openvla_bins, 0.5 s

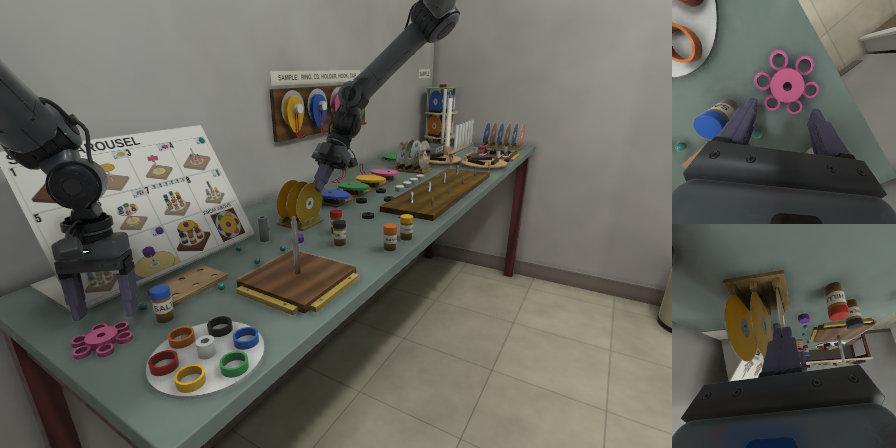R -50 -104 1096, -39 89 -24, 82 23 -52, 0. L -379 139 652, 4 96 27, -99 6 -9, 71. Base. Camera 1164, -3 -94 -35

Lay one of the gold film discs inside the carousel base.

129 93 113 118 136 128 1 128 128 128 128 128 128 193 128 128 128
